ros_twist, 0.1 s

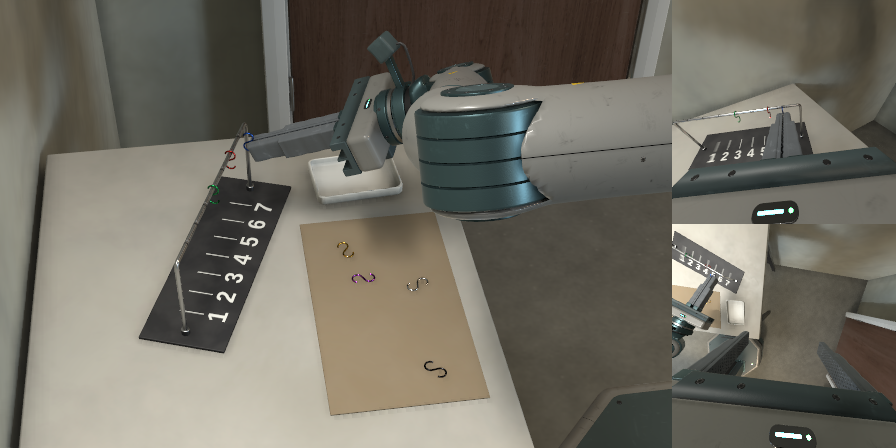R 557 -459 355, 0 0 -100, 0 -100 0, 128. L 658 -190 103, 85 -33 -41, -36 -93 1, 1. Camera 703 870 927, -9 -74 -67, -99 13 -1

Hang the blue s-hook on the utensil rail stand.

right_twist: {linear: {x: 0.000, y: 0.000, z: 0.000}, angular: {x: 0.00, y: 0.00, z: 0.00}}
right_gripper: {position: 0.128}
left_twist: {linear: {x: 0.041, y: 0.193, z: 0.006}, angular: {x: 0.00, y: 0.00, z: 0.00}}
left_gripper: {position: 0.000}
